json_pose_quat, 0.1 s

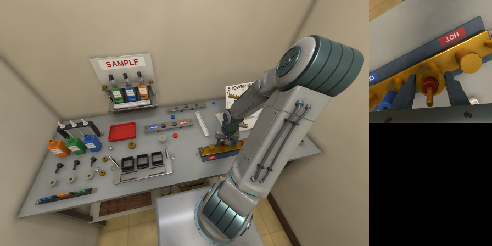R 373 -159 75, 0 0 -100, 37 93 0, 43. Base. Head -12 49. Camera 0 134 736, 65 -13 -75, -20 -98 0
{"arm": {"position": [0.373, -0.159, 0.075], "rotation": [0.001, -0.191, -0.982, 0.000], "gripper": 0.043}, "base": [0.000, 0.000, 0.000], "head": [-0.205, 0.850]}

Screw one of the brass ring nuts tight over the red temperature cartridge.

{"arm": {"position": [0.372, -0.159, 0.069], "gripper": 0.033}}
